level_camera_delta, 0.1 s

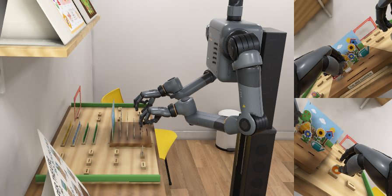R -12 630 1702, -40 92 -3, -91 -40 -9, 18, tips 17 36 124, 26 70 125, 6 71 125, -12 33 67. L 13 630 1491, -52 86 0, 86 52 0, 0, tips 21 -58 113, 25 -68 125, 6 -65 128, -12 -33 68. Base. Camera 704, 1 31 95, 100 -3 0

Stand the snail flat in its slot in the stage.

R500505500500500500499t500500500i500500500m500500500r500500500 L498505500499499502500t504483487i499511496m500510497r500500500
